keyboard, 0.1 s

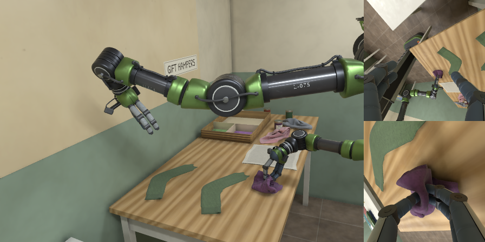R 341 671 1194, -52 83 -22, 77 56 31, 2, tips 0 -11 146, 12 8 147, -12 9 147. L -134 283 890, 47 88 -2, -36 21 91, 100, tips 0 59 145, 12 -58 147, -12 -58 147. Base. Camera 1500, -2 29 96, 100 8 0

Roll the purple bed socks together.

R> l1 x2
